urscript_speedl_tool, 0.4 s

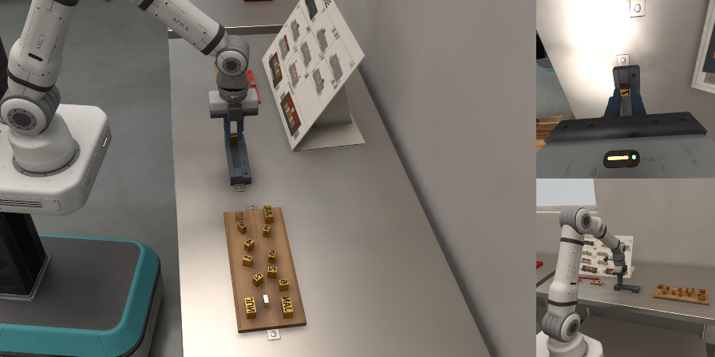R -59 900 1075, 0 100 0, 99 0 15, 17. Base. Camera 955, 2 70 72, 100 -3 0

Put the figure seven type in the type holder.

speedl(in_tool([0.001, -0.001, 0.018, 0.00, 0.00, 0.00]), a=5)
rq_move(255)
set_base([0.000, 0.000, 0.000])
